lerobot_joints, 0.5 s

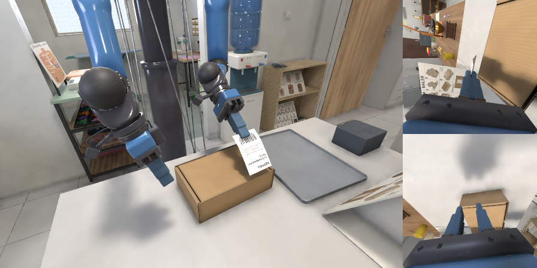R joints 2 11 101 19 -103 -88, 521 -157 930, 13 32 -94, -99 -1 -14, 30. L joints -33 -12 116 -34 -61 131, 493 79 958, 81 6 -59, -59 -3 -81, 0. Torso joints 745. Base. Camera 872 -197 1234, -80 32 -51, 40 91 -5
{"right_j1.pos": 1.7, "right_j2.pos": 10.6, "right_j3.pos": 100.7, "right_j4.pos": 19.3, "right_j5.pos": -103.1, "right_j6.pos": -87.9, "right_grip.pos": 32, "left_j1.pos": -32.7, "left_j2.pos": -12.2, "left_j3.pos": 116.5, "left_j4.pos": -33.6, "left_j5.pos": -61.0, "left_j6.pos": 131.1, "left_grip.pos": 0, "t1.pos": 745.5, "forward.pos": 0.0, "left.pos": 0.0, "turn_left.pos": 0.0}

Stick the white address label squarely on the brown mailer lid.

{"right_j1.pos": 1.6, "right_j2.pos": 10.5, "right_j3.pos": 100.7, "right_j4.pos": 19.2, "right_j5.pos": -103.1, "right_j6.pos": -87.8, "right_grip.pos": 32, "left_j1.pos": -48.0, "left_j2.pos": -6.5, "left_j3.pos": 111.7, "left_j4.pos": -41.0, "left_j5.pos": -71.8, "left_j6.pos": 143.2, "left_grip.pos": 0, "t1.pos": 745.5, "forward.pos": 0.1, "left.pos": 0.0, "turn_left.pos": 0.0}
